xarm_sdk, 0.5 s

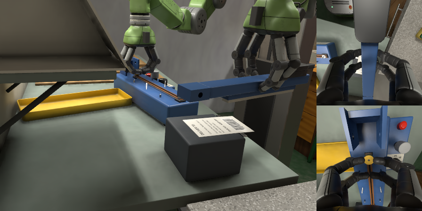R 524 -18 77, 0 3 -100, -100 5 0, 16, tips 19 -16 132, 18 16 130, -18 8 128, -18 -8 128. L 483 396 160, 0 0 -100, 1 100 0, 29, tips 18 22 146, 18 -23 146, -18 -23 146, -18 22 146. Base. Camera 926 731 292, -50 -79 -35, -85 52 5
right.set_servo_cartesian([523.9, -18.4, 76.8, 179.9, 1.7, -93.0])
right.set_gripper_position(109)
right.move_thumb(19.0, -16.3, 132.0)
right.move_index(18.4, 15.8, 130.5)
right.move_middle(-18.4, 7.9, 127.6)
right.move_ring(-18.4, -7.8, 127.5)
left.set_servo_cartesian([482.7, 395.9, 159.8, -179.9, 0.1, 179.6])
left.set_gripper_position(195)
left.move_thumb(18.0, 22.3, 145.8)
left.move_index(18.4, -22.5, 145.6)
left.move_middle(-18.4, -22.7, 145.6)
left.move_ring(-18.4, 22.2, 145.8)
base.move(0.0, 0.0, 0.0)

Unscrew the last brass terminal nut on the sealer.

right.set_servo_cartesian([519.3, -18.8, 75.8, 180.0, 1.8, -80.5])
right.set_gripper_position(126)
right.move_thumb(19.0, -18.4, 129.1)
right.move_index(18.4, 15.4, 128.5)
right.move_middle(-18.4, 11.9, 127.6)
right.move_ring(-18.4, -11.8, 127.5)
left.set_servo_cartesian([482.6, 395.4, 161.1, -179.9, 0.1, 179.6])
left.set_gripper_position(96)
left.move_thumb(17.9, -10.8, 128.8)
left.move_index(19.4, 22.4, 118.6)
left.move_middle(-17.4, 23.4, 117.6)
left.move_ring(-17.4, -23.7, 116.9)
base.move(0.1, 0.0, 0.0)
